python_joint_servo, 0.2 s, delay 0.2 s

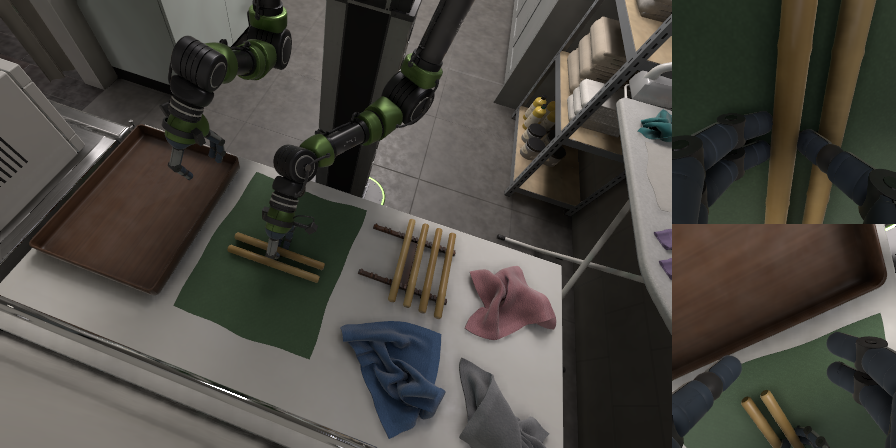R joints -3 -2 124 -15 -84 -160, 482 -228 999, 0 0 -100, -94 35 0, 60, tips 0 -39 145, 12 38 147, -12 38 147. L joints -31 7 87 -31 -51 -138, 565 -4 870, 21 0 -98, 98 0 21, 16, tips 0 17 145, 12 -16 146, -12 -16 146. Torso joints 709. Base. Camera 864 177 1628, -48 -8 -87, -32 94 9
right.servo_j([-0.054, -0.038, 2.165, -0.258, -1.475, -2.797])
right.gripper.move(0.060)
right.move_thumb(0.000, -0.039, 0.145)
right.move_index(0.012, 0.038, 0.147)
right.move_middle(-0.012, 0.038, 0.147)
left.servo_j([-0.547, 0.130, 1.522, -0.550, -0.897, -2.417])
left.gripper.move(0.016)
left.move_thumb(0.000, 0.017, 0.145)
left.move_index(0.012, -0.016, 0.146)
left.move_middle(-0.012, -0.016, 0.146)
torso.move(0.709)
base.move(0.000, 0.000, 0.000)

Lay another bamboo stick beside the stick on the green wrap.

right.move_index(0.012, 0.038, 0.146)
right.move_middle(-0.012, 0.038, 0.146)
left.gripper.move(0.023)
left.move_thumb(0.000, 0.021, 0.146)
left.move_index(0.012, -0.019, 0.146)
left.move_middle(-0.012, -0.019, 0.146)
